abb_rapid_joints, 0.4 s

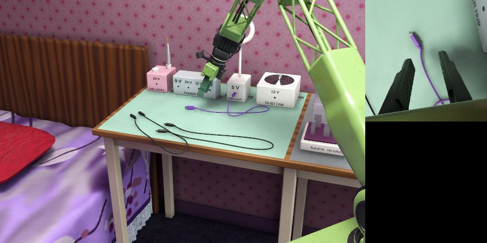R joints 5 44 93 36 34 -73, 983 -8 68, 27 30 -91, 65 -76 -6, 40. Torso joints 547. Camera -455 729 737, 82 -37 -44, -42 -90 -3
MoveAbsJ [5.4,44.0,92.6,35.7,34.2,-73.2], vmax, fine, tool0;
g_MoveTo 39.7;
Set_torso [547.3];

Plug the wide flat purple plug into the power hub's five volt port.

MoveAbsJ [4.9,46.8,88.1,36.9,43.1,-89.5], vmax, fine, tool0;
